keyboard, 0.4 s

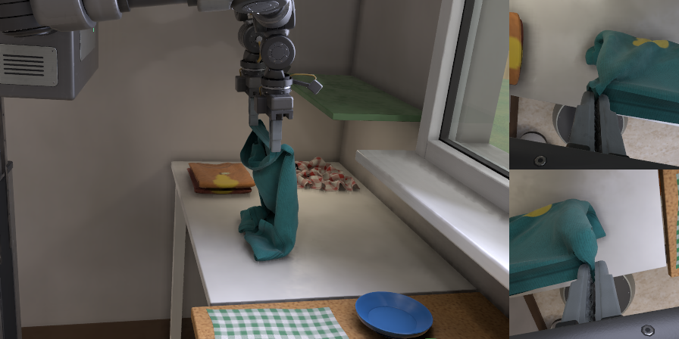R 74 367 1244, 7 100 1, 22 0 -98, 5. L 26 367 1455, 7 100 1, 21 0 -98, 3. Base. Camera 1386, 3 32 95, 100 -8 0

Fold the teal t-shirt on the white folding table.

R> a22 r35 s5 i1 l1 x2 L> a21 r35 s4
